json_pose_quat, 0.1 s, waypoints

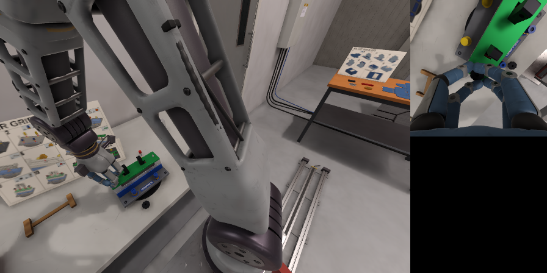R 687 157 121, 4 -1 -100, -84 -54 -3, 0, tips 19 -15 147, 18 -2 139, -18 15 147, -18 1 141. Base. Camera 258 129 564, 51 -54 -66, -73 -69 0
{"arm": {"position": [0.687, 0.157, 0.121], "rotation": [0.004, -0.878, 0.478, -0.020], "gripper": 0.000, "thumb": [0.019, -0.015, 0.147], "index": [0.018, -0.002, 0.139], "middle": [-0.018, 0.015, 0.147], "ring": [-0.018, 0.001, 0.141]}, "base": [0.000, 0.000, 0.000]}

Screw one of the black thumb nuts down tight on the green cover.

{"arm": {"position": [0.688, 0.157, 0.123], "rotation": [0.005, -0.876, 0.483, -0.020], "gripper": 0.026, "thumb": [0.019, -0.014, 0.146], "index": [0.018, 0.030, 0.149], "middle": [-0.018, 0.014, 0.146], "ring": [-0.018, -0.029, 0.149]}}
